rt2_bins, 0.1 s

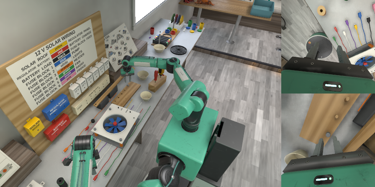R 700 -478 78, 0 0 -100, 76 65 0, 29. L 409 333 254, 0 1 -100, 76 -65 -1, 56. Base. Camera 17 586 1160, 33 -63 -70, -88 -47 1

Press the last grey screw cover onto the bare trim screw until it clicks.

0 128 128 128 128 128 128 188 128 128 128 128 128 128 124 128 128 128
